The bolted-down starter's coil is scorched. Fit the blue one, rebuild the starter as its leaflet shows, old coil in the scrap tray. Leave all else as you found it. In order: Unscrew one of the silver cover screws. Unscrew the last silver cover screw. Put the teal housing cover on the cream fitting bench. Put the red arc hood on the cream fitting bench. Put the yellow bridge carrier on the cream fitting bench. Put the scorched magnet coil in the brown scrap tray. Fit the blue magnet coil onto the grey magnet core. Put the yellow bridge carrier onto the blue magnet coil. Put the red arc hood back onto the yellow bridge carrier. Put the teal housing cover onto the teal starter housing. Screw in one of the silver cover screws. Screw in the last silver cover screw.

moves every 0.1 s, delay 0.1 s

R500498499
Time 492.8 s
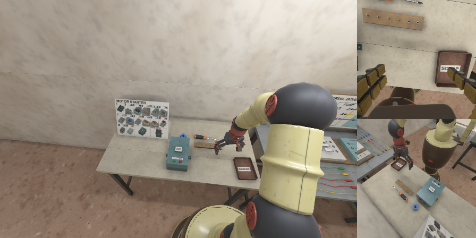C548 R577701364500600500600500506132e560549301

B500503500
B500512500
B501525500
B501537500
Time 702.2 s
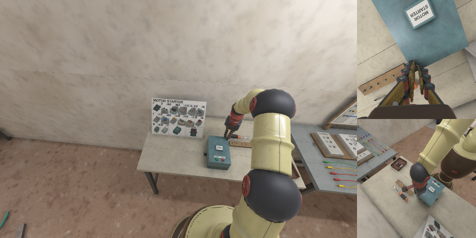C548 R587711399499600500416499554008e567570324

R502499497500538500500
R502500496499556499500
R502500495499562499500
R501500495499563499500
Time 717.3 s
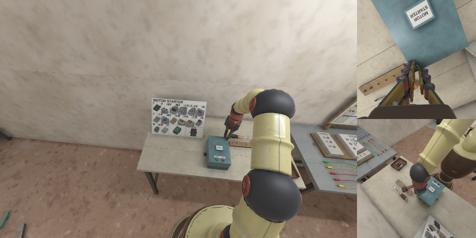C548 R587711399500600499416500554008e567570324

R502498497501537499500
R502498496500555499500
R502498496499562499500
R501498495500563500500
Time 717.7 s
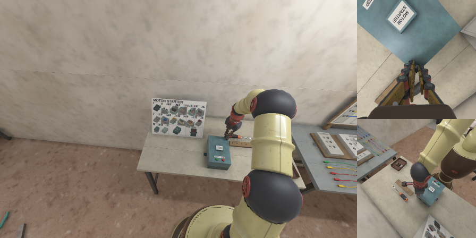C548 R588711398500600500456500590008e567569323

R500498495500563500500
R499498495500563500500
R499498495499563500500
R498498495499564500500
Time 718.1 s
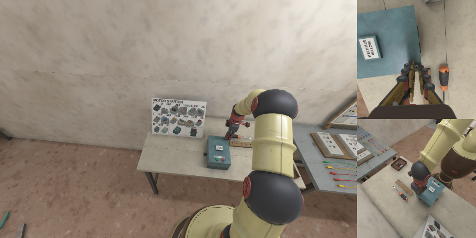C548 R588711397500600501543499590008e567569322

R497498496499564500500
R497498497499563499500
R496498497500563500500
R496498498500563500500
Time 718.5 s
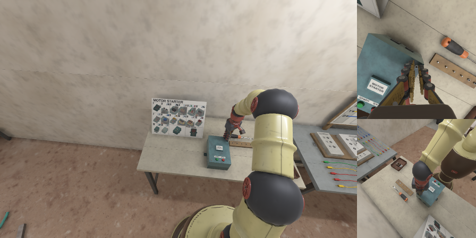C548 R587711396500600500597500523008e566568322

R496498499500563500500
R496498500500563500500
R497498500500563500500
R497498501500564500500
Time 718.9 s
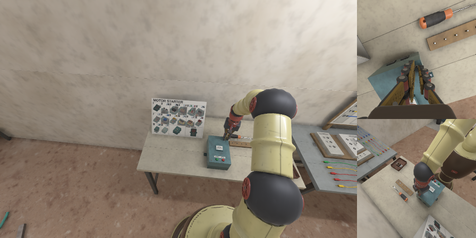C548 R585711396500600500579500438008e565568322

R498498502501564500500
R498498502501563500500
R499498502500563500500
R500498502500563500500
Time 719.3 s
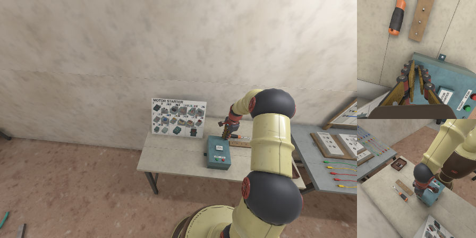C548 R585711397500600500501500400008e565569323

R501498502500564500500
R502498502500564499500
R502498501500563499500
R502498501500550499500
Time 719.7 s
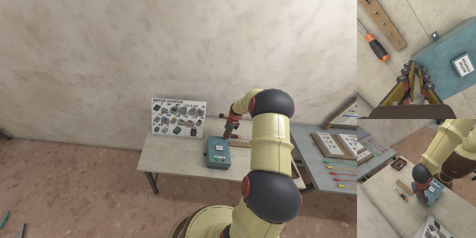C548 R585711399500600500422500437008e566570324

R501498500500526500500
hold
hold
R500498499500500499510
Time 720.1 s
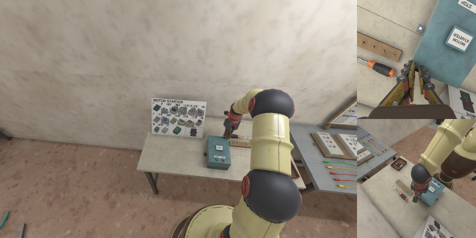C548 R586711399500600500406500466008e566570324

R500498499500500499507
hold
R500498499501500500500
hold
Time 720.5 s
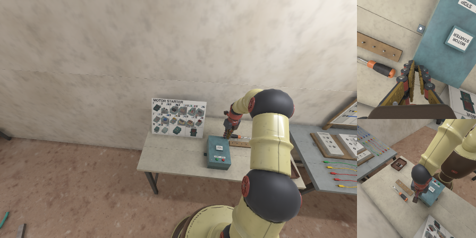C548 R586711399500600500406500466013e566570324

hold
R498499499500496500500
R497499498500475500500
R497499497500452500500
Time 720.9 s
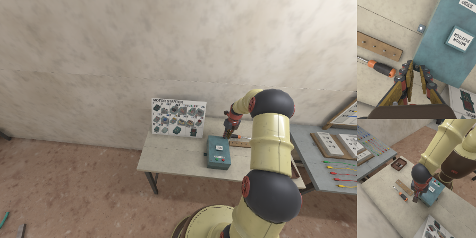C548 R586711399500600501408500462015e565569324

R497499496499440500500
R497499495499437500500
R498499495500437500500
R499499495500437501500
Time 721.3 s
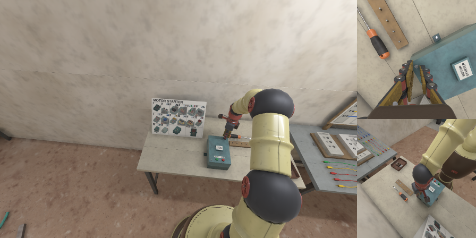C548 R585711398500600500467500406015e565569323

R500499495500437501500
R500499495500436500500
R501499495500436500500
R501499496500437500500
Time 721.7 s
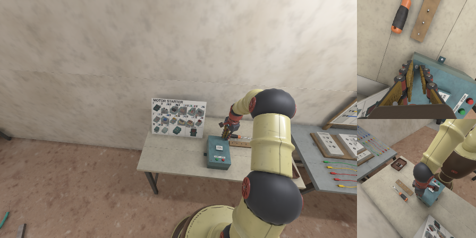C548 R585711397500600500553500415015e565568322

R503499497500437500500
R503499497500437500500
R503499498500437500500
R503499498500437500500
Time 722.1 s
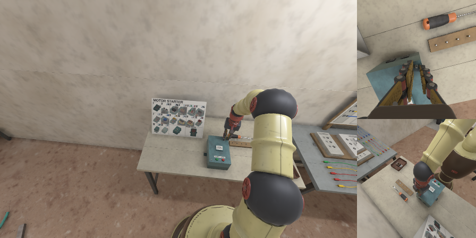C548 R586711396500600500599500488015e566568322

R503499500500436500500
R503499501500436500500
R502499503500437500500
R502499503500437500500
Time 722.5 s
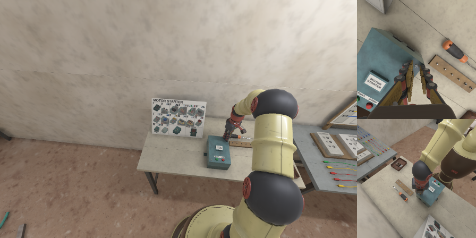C548 R587711396500600500571500570015e567569323

R500499503500437500500
R499499502500437500500
R498499502500436500500
R498499502500436500500
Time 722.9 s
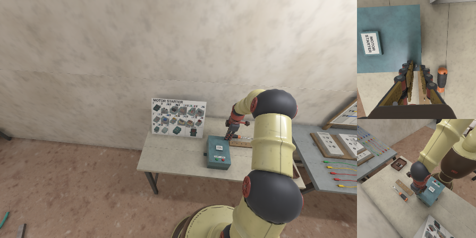C548 R588711398500600500490500600015e567569323

R497499502500437501500
R497499501500441501500
R498499500500461500500
hold
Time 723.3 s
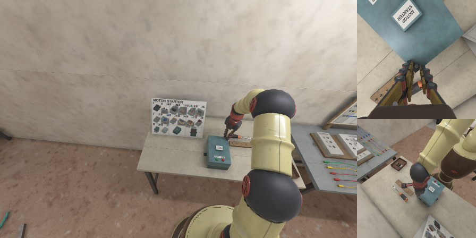C548 R587711399500600500419500558015e566570324

hold
hold
R499499499500500500485
hold
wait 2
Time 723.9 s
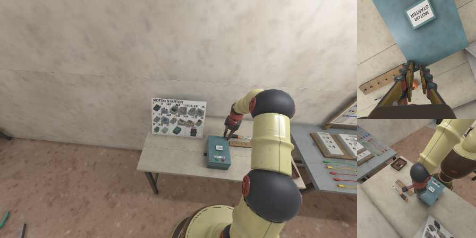C548 R587711399500600500415500553014e566570324

hold
hold
hold
hold
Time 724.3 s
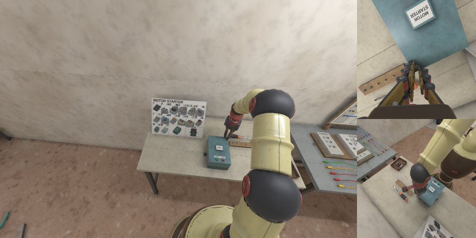C548 R587711399500600500415500553008e566570324

R500498498501514500500
R501498497501538500500
R502499496500556500500
R502499496500562500500
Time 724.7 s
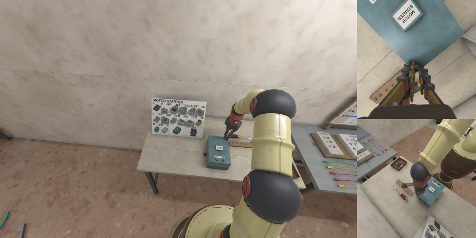C548 R588711399500600501447499585008e567569323

R501499495500563500500
R500499495500563500500
R499499495499563500500
R498498495499563500500
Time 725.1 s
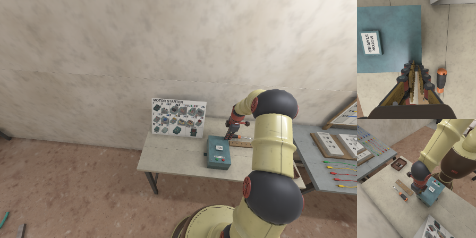C548 R588711397500600501533499595008e567569323

R497499495499563500500
R497499496500563500500
R496499496500564500500
R496499497500564500500
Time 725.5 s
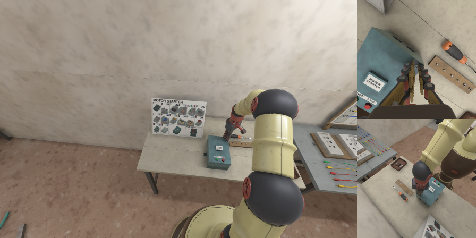C548 R587711396500600501594499534008e566568322

R496499498500563501500
R496499499500563501500
R496499500500564500500
R496499501500564500500
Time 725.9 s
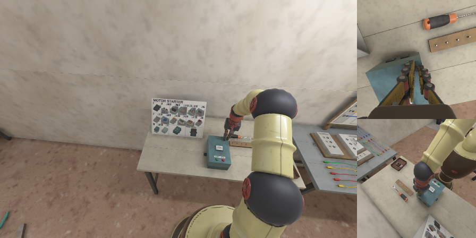C548 R585711396500600500585500447008e565568322

R497499501500563500500
R498499502500563500500
R498499502500564500500
R499499502501564500500
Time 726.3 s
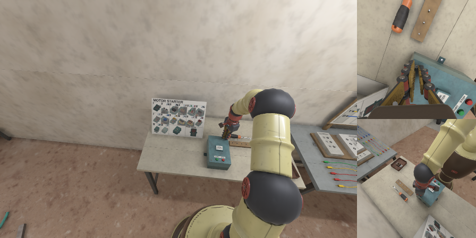C548 R585711397500600500512500401007e565569323

R500499502501563500500
R501499502500563500500
R502499502500563500500
R502499501500564500500
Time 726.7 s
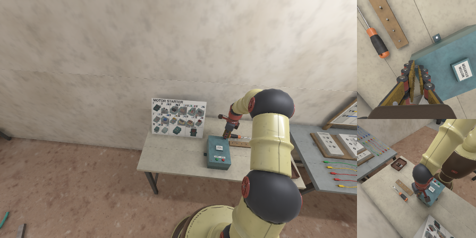C548 R585711399500600500430500428007e565569324

R502499500500551500500
R501499499500527500500
hold
hold
